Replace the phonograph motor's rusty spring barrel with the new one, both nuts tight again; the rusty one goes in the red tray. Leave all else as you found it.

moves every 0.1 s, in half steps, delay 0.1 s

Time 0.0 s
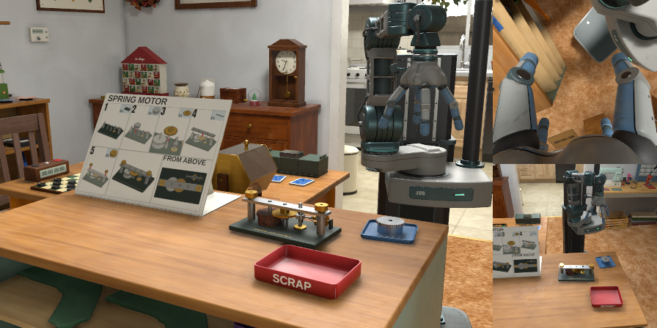C513 R611554605500600500598500482160t500407658i593500658m500593658r407500658e598498672

hold
B504500496
B515500486
B528499473
B541499460
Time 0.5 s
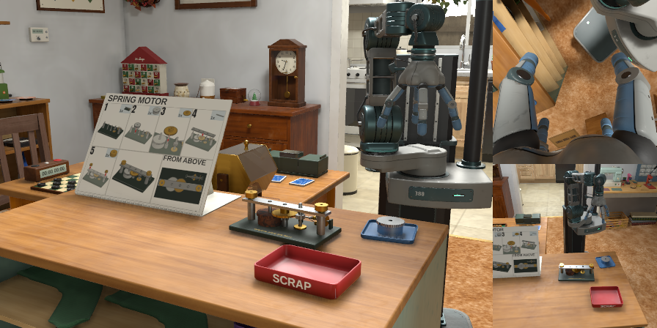C513 R608554601500600500598500480160t500407658i593500658m500593658r407500658e597498670

B551498451
B557497445
R496502499 B559497443
B558497447
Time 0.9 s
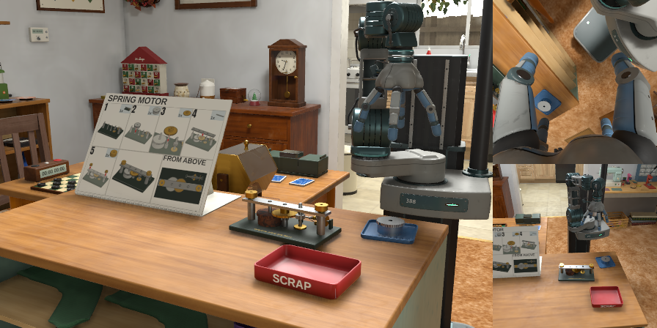C513 R588554585500600500594500465160t500407658i593500658m500593658r407500658e589498656

B553497451
B545498459
R502498502 B533499471
B519499483
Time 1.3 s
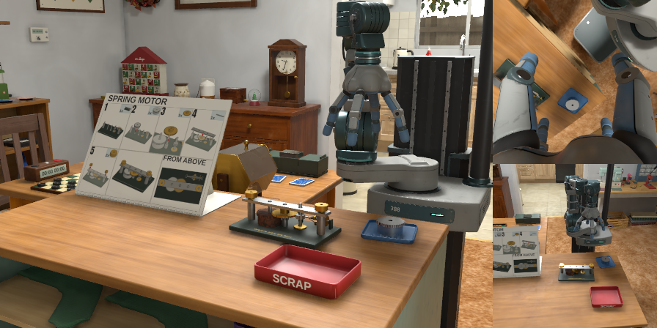C513 R567554572500600500588500452160t500407658i593500658m500593658r407500658e578498641

R503498503
R503498503
hold
hold
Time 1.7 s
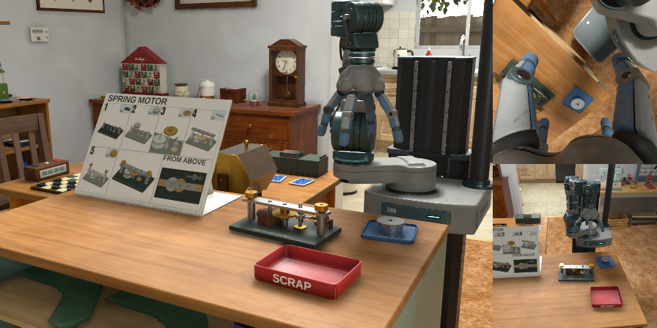C513 R565554571500600500587500450160t500407658i593500658m500593658r407500658e576498638

hold
hold
R489504483500524500500t500509500i491500500m500491500r509500500e511504486 B500500500
R481508467500548500500t500512500i488500500m500488500r512500500e527508469
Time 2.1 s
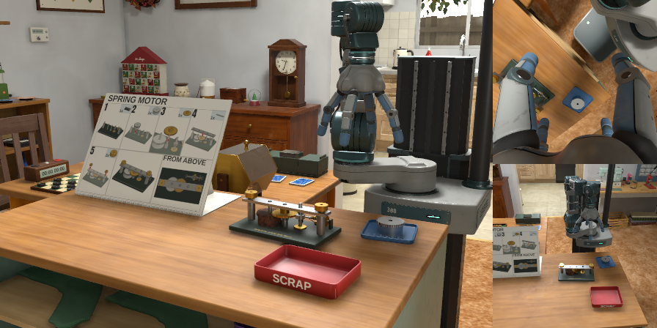C513 R565554571500600500586500449160t500407658i593500658m500593658r407500658e576498638

R475510455500562500500t500511500i489500500m500489500r511500500e543510454
R472506453500568500500t500511499i490500499m500490499r510500499e554508443
R472502453500572502500t500511500i489500500m500489500r511500500e551504436
R474500451500572502500t500511500i489500500m500489500r511500500e533498438
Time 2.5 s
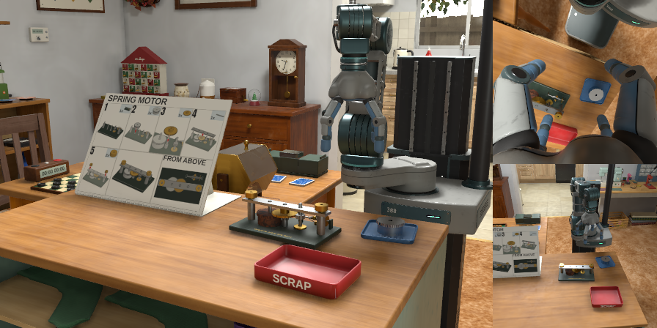C513 R559557561501600500554500416136t500423658i578500658m500578658r422500658e582499629

R474496453500572502500t500512500i489500500m500489500r511500500e514494440
R468500452500572502500t500511500i489500500m500489500r511500500
R468508450500572502500t500511500i489500500m500489500r511500500
R470510450500570502500t500512500i489500500m500489500r511500500
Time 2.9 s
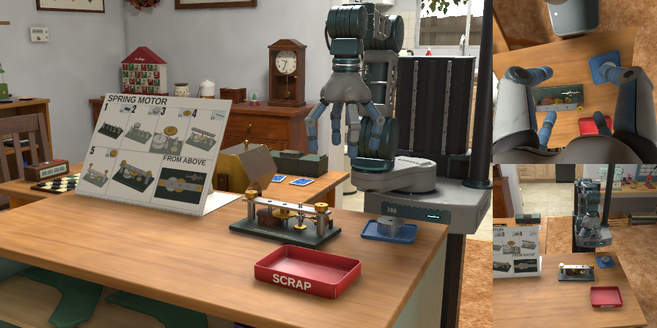C513 R553557551500600501505501400108t500438658i565500658m500565658r435500658e586498616

R470510450498570502500t500512500i489500500m500489500r511500500
R470510450498570502500t500512500i488500500m500488500r512500500
R470510450500570500500t500512500i488500500m500488500r512500500
R470510450500570500500t500512500i488500500m500488500r512500500
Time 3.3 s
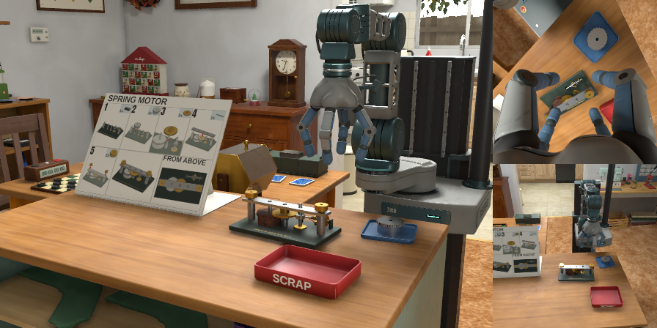C513 R546559541500600500454500411080t500453658i552500658m500552658r448500658e584497604

R470512452498572502500t500513500i487500500m500487500r513500500
R472514453498572502500t500506500i487500500m500487500r513500500
R473520455500570502500t500506500i489500500m500489500r511500500
R474526459500566500500i494500500m500494500r506500500
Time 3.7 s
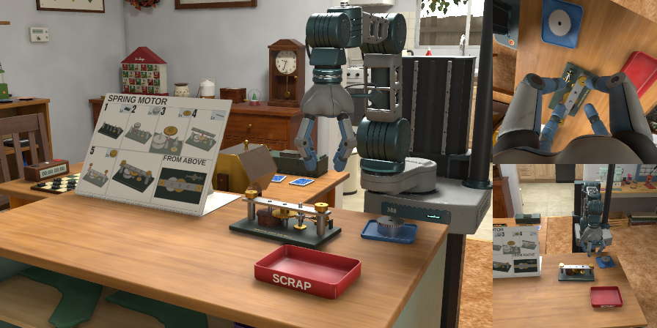C513 R540562530500600500416500446053t500465658i537500658m500537658r463500658e581498592

R483528474498550502500t500505499i494500498m500494498r506500498
R492528490498530502500t500501500i498500500m500498500r502500500
R498518498i499500500m500499500r501500500
R500508500500504500500
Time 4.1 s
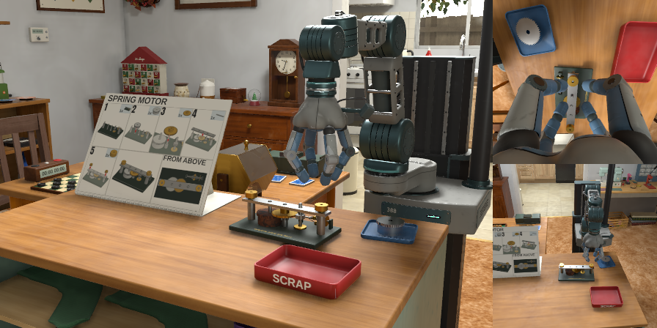C513 R537568526500600500403500475043t500469657i531500657m500531657r469500657e578499585

R500502500
hold
hold
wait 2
R500506500500540500500
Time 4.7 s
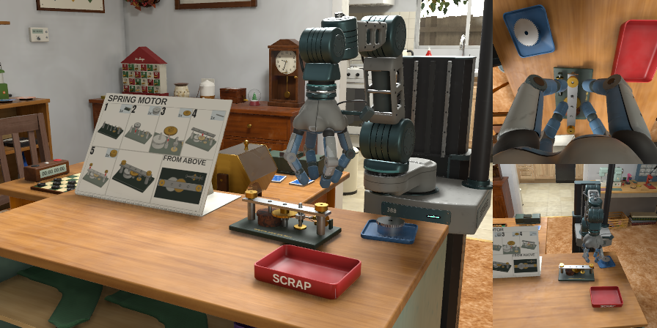C513 R537568526500600500403500476044t500469658i532500658m500532658r468500658e578499585

R502514500500582500500
R504518501500602500500
R503516503500604500500
R503514503500604502500
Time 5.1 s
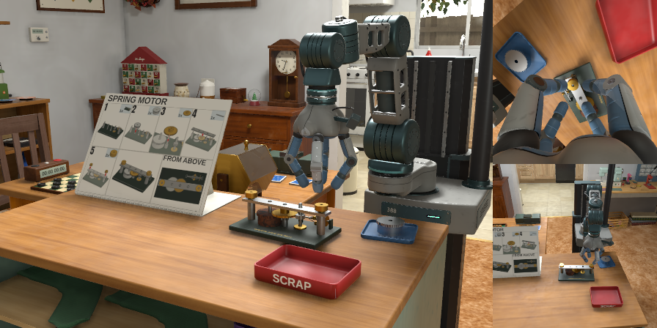C513 R538571526500600500405500532044t500469658i532500658m500532658r468500658e580499583

R503516503500604500500
R505516503500602500500
R503516505500602500500
R505516503500602500500
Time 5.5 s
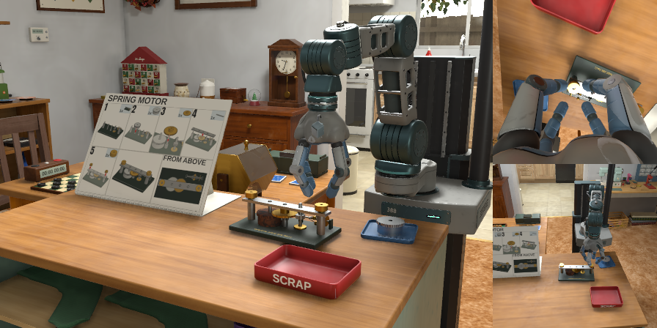C513 R538574526500600500453500588044t500469658i532500658m500532658r468500658e584499581

R504516501500604500500
R502516500500604500500
R502516502500596500500
R502520502500562502500
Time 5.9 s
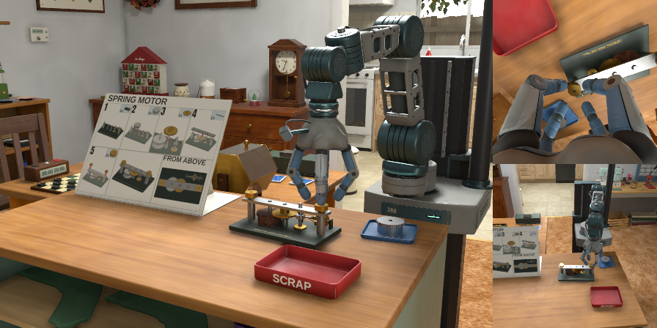C513 R539578527501600500526500597044t500469658i532500658m500532658r468500658e587499579

R502522500502524502500
R500514500
R500504500500500500500
hold
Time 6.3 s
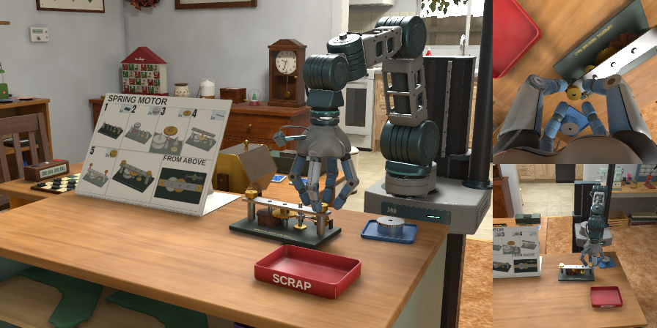C513 R539581527500600500543500590044t500469658i532500658m500532658r468500658e588500578

hold
hold
R500502500
R500506500
R500508500
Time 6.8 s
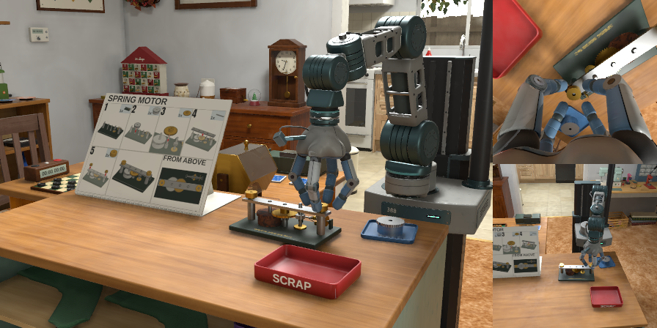C513 R539582527500600500544500590044t500469658i532500658m500532658r468500658e588500578

R498510500
R498510500
R500510500
R500500500
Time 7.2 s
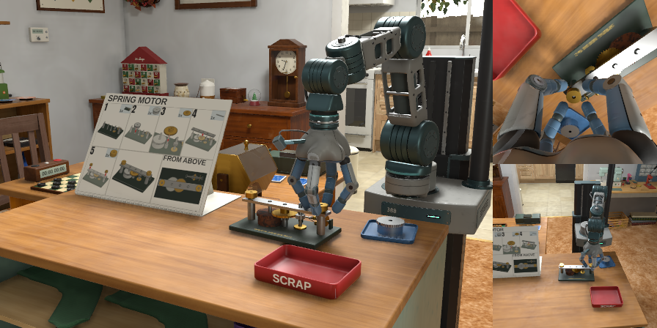C513 R539583527500600500544500590044t500469658i531500657m500532658r468500658e587500578

hold
hold
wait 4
R502498500
hold
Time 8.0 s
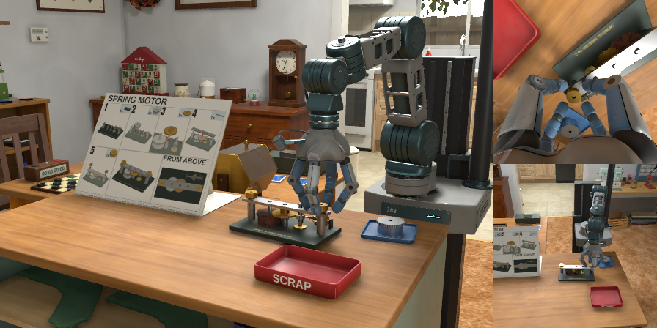C513 R539583527500600500543500590044t500469658i531500657m500532658r468500658e587500578

hold
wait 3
R498498498
R497498495t500506500i495500500m500495500r505500500
hold
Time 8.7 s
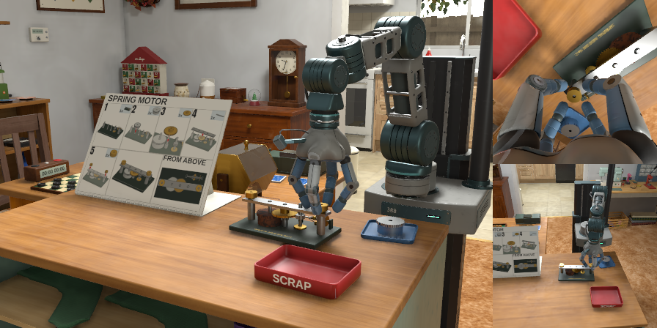C513 R539583527500600500543500590044t500469658i531500658m500531658r469500658e587500578

Rt500506500i495500500m500495500r505500500
Rt500506500i495500500m500495500r505500500
Rt500506500i495500500m500495500r505500500
Rt500506500i495500500m500495500r505500500
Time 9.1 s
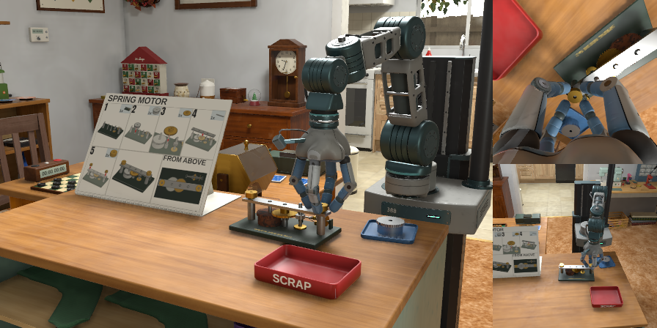C513 R539583526500600500544500590029t500477658i525500658m500525658r475500658e587500578

Rt500501500i495500500m500495500r505500500
Rt500500499i494500500m500494500r505500500
Rt500504498i498500499m500498499r502500499
R500500500t500512495i487500494m500488494r512500494
Rt500517492i479500488m500479488r521500488
